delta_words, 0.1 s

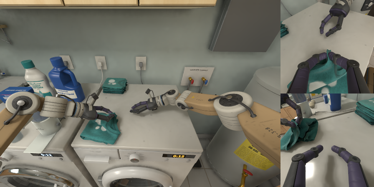R -40 455 475, -90 43 7, 18 23 96, 20, tips 0 -18 146, 0 18 147. L -144 409 392, 63 62 46, 58 1 -81, 0, tips 0 10 145, 0 -7 144. Base. Head -9 36. Camera 490, 0 59 81, 100 0 0

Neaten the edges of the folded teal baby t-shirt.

R right 0 tipaway 0 open 1t500500500i500500500 L right 5 down 7 away 4 tipnear 1 cw 3 tipleft 1 close 1t500484492i500521489 B500500500
